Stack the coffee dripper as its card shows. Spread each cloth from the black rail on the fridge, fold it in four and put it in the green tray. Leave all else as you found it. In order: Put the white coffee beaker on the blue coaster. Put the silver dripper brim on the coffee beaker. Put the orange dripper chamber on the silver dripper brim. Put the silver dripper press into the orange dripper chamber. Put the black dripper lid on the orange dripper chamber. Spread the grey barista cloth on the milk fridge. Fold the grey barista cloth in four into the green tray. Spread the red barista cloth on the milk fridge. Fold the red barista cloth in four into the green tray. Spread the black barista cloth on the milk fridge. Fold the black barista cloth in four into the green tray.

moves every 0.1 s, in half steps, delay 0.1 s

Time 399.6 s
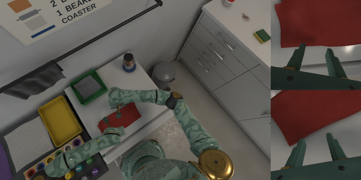C572 R477723293502600497407501463045e548674290 L474723257493599516593501537044e419649212

R476504470498476501500 L531504514503478501500
R476504470500480500500 L530504517503480501503
R479504471501484502500 L525504516503484501500
R483504476501486502500 L520504514503488501500
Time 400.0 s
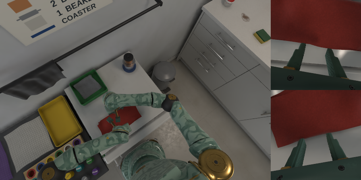C572 R472724287502600497414500450045e543675287 L479724261490598516586501550047e426648218

R487502481500488500500 L517502511503490501500
R491502488500492500500 L511500507503492501500
R494500494 L505500502
hold
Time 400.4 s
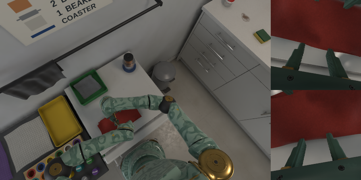C572 R470724284502600497418500443045e541676286 L482724263488598517583501556047e429648220

hold
hold
R504508499500504500500 L501508502499504498500
R506516500500508500500 L501516504499506498497
